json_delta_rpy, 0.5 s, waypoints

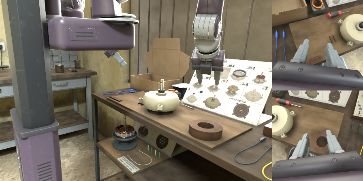R 379 -290 222, 58 29 -76, 45 -89 1, 46. L 380 274 224, 56 -30 -77, -48 -88 0, 46. Base. Camera -242 -705 352, 57 78 -24, 81 -59 1

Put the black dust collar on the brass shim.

{"right": {"position": {"x": -0.3, "y": -4.9, "z": 1.2}, "rotation": {"roll": -0.4, "pitch": -0.1, "yaw": -1.0}}, "left": {"position": {"x": 0.1, "y": 0.3, "z": -0.1}}, "base": {"forward": 0.1, "left": 0.1, "turn_left": 0.0}}
